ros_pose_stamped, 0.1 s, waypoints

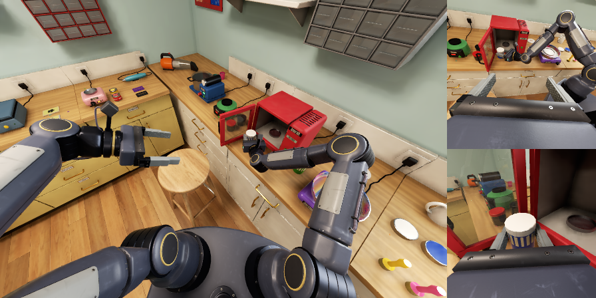R 653 -54 943, 96 18 -23, 19 -98 0, 53. L 305 205 1212, 45 -75 -49, -83 -56 9, 110. Camera 48 11 1544, 63 9 -77, 14 -99 0
right_pose: {position: {x: 0.6526, y: -0.0538, z: 0.9427}, orientation: {x: -0.782, y: -0.073, z: -0.617, w: 0.059}}
right_gripper: {position: 0.0530}
left_pose: {position: {x: 0.3054, y: 0.2055, z: 1.2121}, orientation: {x: 0.772, y: -0.385, z: 0.427, w: 0.273}}
left_gripper: {position: 0.1100}

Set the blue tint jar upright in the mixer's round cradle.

right_pose: {position: {x: 0.6413, y: -0.0730, z: 0.9618}, orientation: {x: -0.779, y: 0.103, z: -0.613, w: -0.080}}
right_gripper: {position: 0.0430}
left_pose: {position: {x: 0.3058, y: 0.2054, z: 1.2120}, orientation: {x: 0.772, y: -0.385, z: 0.427, w: 0.272}}
